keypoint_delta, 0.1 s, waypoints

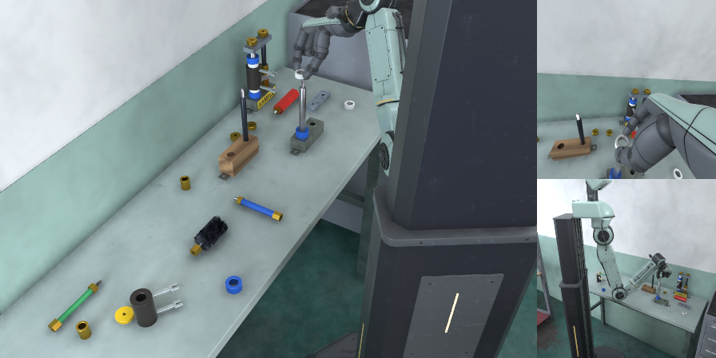R 63 716 1220, -37 91 -20, -47 0 88, 12, tips 20 35 148, 20 78 150, 8 54 76, -14 52 67. Base. Camera 952, -2 66 75, 100 3 0

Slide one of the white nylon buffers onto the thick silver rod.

R503522499494501510505501489t501511497i501489497r500500500 B500500500
